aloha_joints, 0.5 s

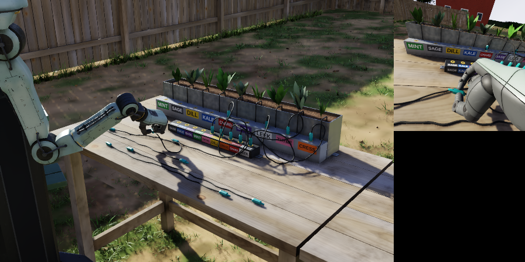R joints -55 4 116 31 -82 0, 230 485 48, -39 22 -89, 33 94 9, 0, tips 21 39 129, 26 65 131, 8 53 77, -13 50 68. Torso joints 640. Base. Camera 1554 -627 760, -64 67 -38, 73 68 -3
[-0.968, 0.075, 2.032, 0.546, -1.436, -0.006, 0.00, 0.021, 0.039, 0.129, 0.026, 0.065, 0.131, 0.008, 0.053, 0.077, -0.013, 0.050, 0.068, 0.640, 0.000, 0.000, 0.000]

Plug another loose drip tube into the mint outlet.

[-0.971, 0.281, 1.963, 0.643, -1.441, -0.739, 0.00, 0.024, 0.058, 0.120, 0.028, 0.048, 0.120, 0.008, 0.053, 0.077, -0.013, 0.051, 0.068, 0.640, 0.000, 0.000, 0.000]
